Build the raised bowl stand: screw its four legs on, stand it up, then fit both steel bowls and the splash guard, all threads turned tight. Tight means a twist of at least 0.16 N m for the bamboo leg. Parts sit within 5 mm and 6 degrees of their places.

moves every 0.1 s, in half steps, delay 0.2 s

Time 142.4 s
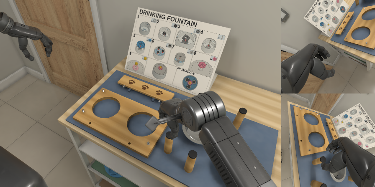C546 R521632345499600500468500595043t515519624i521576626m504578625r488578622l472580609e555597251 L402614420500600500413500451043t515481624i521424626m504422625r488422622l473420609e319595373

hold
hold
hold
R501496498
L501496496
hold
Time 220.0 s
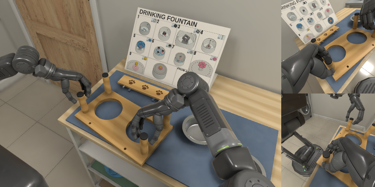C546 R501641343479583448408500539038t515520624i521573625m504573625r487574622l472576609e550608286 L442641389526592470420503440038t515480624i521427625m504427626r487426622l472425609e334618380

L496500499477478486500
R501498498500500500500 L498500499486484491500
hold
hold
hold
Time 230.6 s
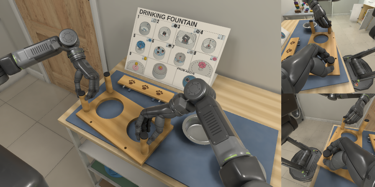C546 R502641343467582453418500558018t515531624i521564626m503564625r487557622l472559609e551607280 L444642392477582447409500540018t517471624i521437626m503439624r487444622l472441610e365614393

R502498494500540500500 L502498494500542500500t499468486
R501498496500538500500 L502498494500538500500e552484507
R499498496500526500500 L502498494502526501500t503471488i498525490m501506498r500503500l500503500
L496498499502510501500t504489496i499514495m501504500r500501500l500502500
Lt504491497i500511496r500497500l501497500
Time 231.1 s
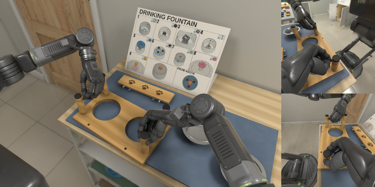C546 R502641343452582468443500582018t514531624i521564626m503564626r487557622l472559609e554606265 L445642392461582458428501569000t514450617i521446623m504445622r487444622l472441610e380612395

Lt501515507i501496502m500496502
Lt501514506
Lt500513506
hold
Lt500502501
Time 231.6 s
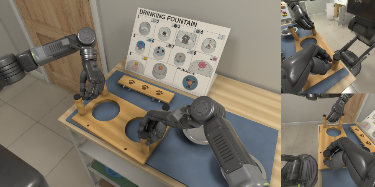C546 R502641343452582468445500583018t514531624i521564626m503564626r487557622l472559609e554606263 L444642392460582459429500571004t515462623i521443625m504442625r487441622l473439610e381611395

hold
R498498499
R497500501 L496496499e499492502
R497502501 Le497490503
hold
Rt505530487
hold
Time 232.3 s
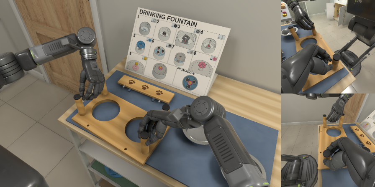C546 R502641343452582468444499583018t514531624i521564626m503564626r487557622l472559609e554606264 L444642391460582459429500571008t515465625i521442626m504441625r487441622l473439610e381610396

hold
hold
Lt500504500i500496500m500497501r500496500l500496500
Lt500509500i500490500m500491501r500491500l500491500
L498496499t500514500i500486500m500487500r500486500l500489500
Lt500515500i500485500m500487500l501488500
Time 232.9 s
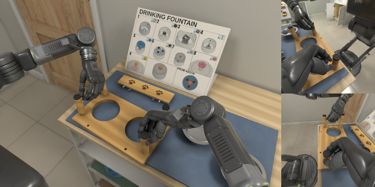C546 R502641343452582468444499583018t515531624i521564626m503564625r487557622l472559609e554606264 L444642392460582459429500571010t515466625i521441626m504441625r487440622l473438610e381610396

L498494499m500490500r500490500l500489500
L498492499502498501500m500494500
L497484497507488498500
L493478496514476496500
L491476497519470494500
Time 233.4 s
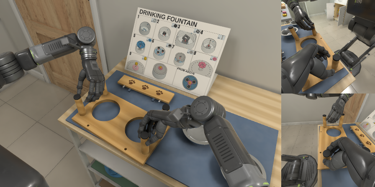C546 R502641343452582468444499583018t515531624i521564626m503564625r487557622l472559609e554606264 L444641392460582459429500570044t515483625i521423626m504424625r487424622l473421610e381610396

L493476496519468494500
L495476496519468494500
L493478496518468496500
L493480496518470496500
L494480494519470494500
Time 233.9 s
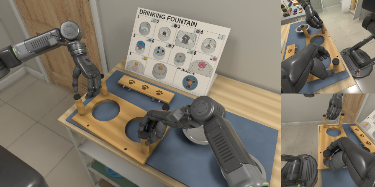C546 R502641343452582468444499583018t515531624i521564626m503563625r487557622l472559609e554606264 L444636391473589464414494550045t515483625i521423626m504423625r487423622l473420610e367607396

L494482494519470494500
L494484494519468494500
L494484494518468496500e455480489
L494484494518468496500
L492486491518470496500
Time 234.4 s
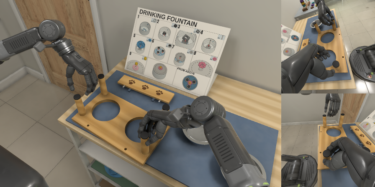C546 R502641343452582468444499583018t515531624i521564626m503563625r487557622l472559609e554606264 L443631390486596474403492523045t515483625i521423625m504423625r487423622l473420610e354604393

L491488489519470494500
L489488488519470494500
L488490485518470496500
L487496483518468496500
L487502483518470496500
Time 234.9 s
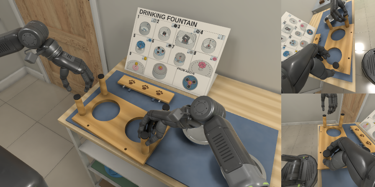C546 R502641343452582468444499583018t515531624i521564626m503563625r487557622l472559609e554606264 L441628389496599489400495494045t515483625i521423626m504423625r487423622l473420610e344600390

Rt503530487i499478491 L491502489511482497500
hold
hold
hold
hold
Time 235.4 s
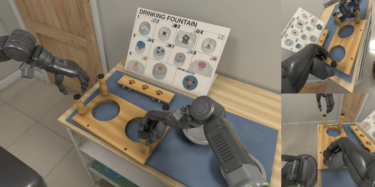C546 R502641343452582468444499583018t515531624i521563626m503563625r487557622l472559609e554606264 L439628386500600500403500474045t515483625i521423625m504423625r487423622l473420610e340599388

R498500499t501516495i500489496m501495498 L500530500t500496500i500501500r500503500l500503500
R498498499t500499500i500499500m500499500 L500560500t501490499i500504500m500502500
Ri500501500m500501500r500501500l500501500 L501566498t500496500i500501500m500501500
R496498499498496499500t500499500i499502500m500502500r500502500l500502500 L501550498499500497500t500493499i500504500m500503500l500502500
R496498501500482500500t500499500i500502500m500503500r500503500l500503500 L500526500487500496500t500503500i500501500m500503500r500501500
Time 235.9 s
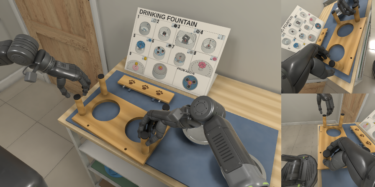C546 R502641344452582468445500583020t515529624i521564626m503564625r487557622l472559609e554606264 L440634386500600500403500474041t515479624i521424626m504423625r487425622l473422610e339601388

R497500503500468500500t500498500i500503500m500503500r500504500l500504500 L497508503475500494500
R497500503500460500500t500492500i500507500m500508500r500508499l499512500 L496500505469500492500
R495500503501460498500t500491500i500507500r500513500l499513500 L496500505468500489500
R495498503501460498500t500495500m501505500r500512500l500511500 L496500505467498491500e487498494
R496498501500460500500l501505500 L499498504467498491500
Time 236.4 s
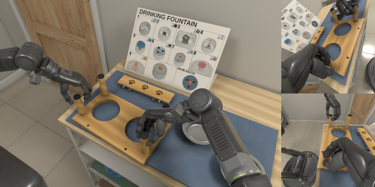C546 R502642344459582459430500571029t515525624i521569626m503569625r487562622l472565609e553608272 L440641386504599485403500475037t515479624i521427626m504427625r487426622l473424610e337604386

R496498501500458500500t500501500 L499498504467500491500
R496500501500462500500 L499500504467500491500
R497498501500476500500 L497502503467500491500
R498498499500490500500 L497502503472500491500
L499500502481500494500
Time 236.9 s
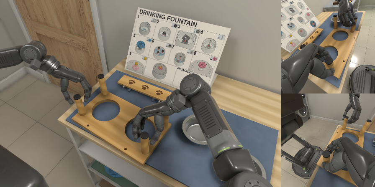C546 R502642344476582448409500542039t515520624i521574626m504574626r487574622l472576609e549609286 L440642387511589457403500474038t515479624i521427626m504427625r487426622l473424610e335606384

L501498498
hold
hold
hold
hold
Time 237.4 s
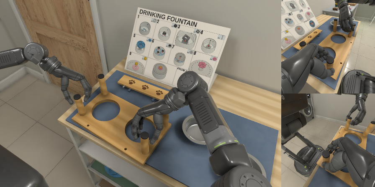C546 R501642344479582447407500538039t515520624i521574626m504574626r487574622l472576609e548609288 L440642387515582444403500474038t515479624i521427626m504427625r487426622l473424610e335608384

hold
L501500496
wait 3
R503498497t500506500i500492500m500494500r500494500l500494500 L499496497t500495500i500506500m500505500r500506500l500504500
R504496495500502500500t500511500i500487500m500488500r500488500l500489500 L499494497t500490500i500511500m500510500l500509500
R504496495t500512500i500486499m500487500r500488500l500488500 Lt500493499i500504499m500502499r500506500l500506500
R501498496t500510500i500492499m500494499r500494500l500495500e503492497 L501498498t500501500i500502500m500501500l500500499
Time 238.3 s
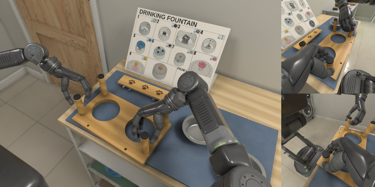C546 R502642344479582447407500538036t515521624i521572626m504572626r487573622l472574609e549609288 L440642387515582444403500474036t515478624i521428626m504428625r487428622l473425610e335608384

Rt501504499i500493498r500493500l500494500 Lt500501500i500501500m500501500r500505500l500503499
Rt502517494i499487496m500495497l500495500 Lt501487497i500509498m500505499l500504500
Rt503529488i499481493m500492496 Lt502474492i500515496m500508498
Rt504532486i499479492m500491496 Lt503469488i499518494m500508497r500503500l500504500
Rt504532486i499478491m501490496r500499500l500498500
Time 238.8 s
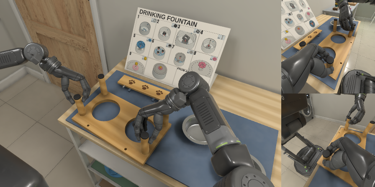C546 R502642344478582447408500539020t515529625i521564626m504564625r487558622l472561609e549608287 L440642387515582444403500474022t515472624i521435625m504435625r487436622l472433609e335608384

R501498498500502500500m501489496r500499500 Li499519493m500508497r500504500l500504500
R501498498500516500500 Lt504473490i500518494m500507498
R503498497500532500500 Lt503476491i500516495
R504498495500540500500 Lt503479493i499514496m501505499
R504498495500540500500 Lt502482494i499512496
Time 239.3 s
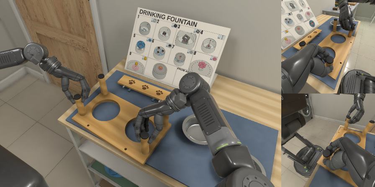C546 R502642344476582448409500542018t515531624i523563626m504564625r487556622l472557609e550608286 L439642387515582444403500474018t515469624i521436625m504437624r487441622l472439609e335608384

R504498495500540500500 Lt502485496i499510497m501503499
R504498495500540500500 Lt502488497i499509498
R504498495500542500500 Lt501490497i499508498m500502499
R502498494500538500500 Lt501490497i499507498
R501498496500524500500 Lt501491498m500501500
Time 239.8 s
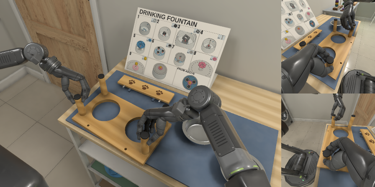C546 R502642344459582460430501571018t515531624i524563626m504564625r487556622l472557609e553608272 L440642387515582445403500474019t515470624i521436626m504437625r487441622l472439609e335608384

hold
R499498497500502500500 Lt502488497i500508497m500502499
hold
hold
R501498498500516500500t505531487i496477491 Lt502485495i499510497m500503499
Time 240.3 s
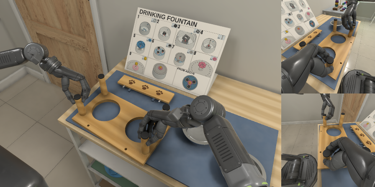C546 R503642343453582468444501583017t515531624i524563626m504564625r487556622l472557609e554607264 L440642387515582444403500474020t515471624i521436626m504436625r487441622l472439609e335608384

R501498496500532500500e504484457 Lt502483495i499511497
R502498494500540500500 Lt502483495m500504499
R503500492500540500500 Lt502483495i500512497
R503500492500540500500
R501500492500540500500
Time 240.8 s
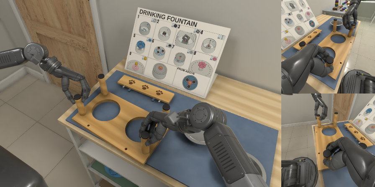C546 R503642343448582477460500592018t514531624i520563626m503564625r487556622l472557609e555604257 L440642387515582445403500474019t515470624i521436625m504436625r487441622l472439609e335608384

R500500494500542500500t506530487i500477491 Lt502486496i499511497
R500500494500538500500 Lt502487496i499510497m500503499
R500498494500524500500 Lt502488497
Li499509497
Lt502489497m501502499
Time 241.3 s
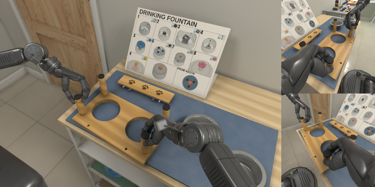C546 R503642343443582498495500600018t515531624i522563626m503564625r487556622l472557609e554601245 L440642387515582445403500474019t515470624i521436626m504437625r487441622l472439609e335608384

hold
hold
Lt502487496m500503499
R501498498 Lt502486496i499510497
hold
Lt502486496
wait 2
R501498496498514499500
R501498496498526499500
R502498494500532500500
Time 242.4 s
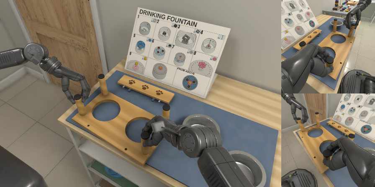C546 R503642343443582500499500600018t515531624i522563626m504564625r487556622l472557609e554600244 L440642387515582445403500474019t515470624i521436626m504436625r487441622l472439609e335608384

R502500494500532500500
R502500494500532500500
R500500494500532500500
R500500494498532499500
R501498496498530499500
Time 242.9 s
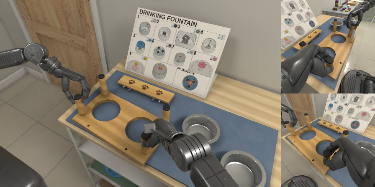C546 R503642343445582514524500597018t515531624i522563626m504564625r487556622l472557609e553598239 L440642387515582445403500474019t515470624i521435626m504436625r487441622l472439609e335608384

R501498496500520500500
R503500499500510500500
R503500499t508528488i497476490
hold
Rt506521493i498482494m501490497 Lt501489497i500508497m500503499
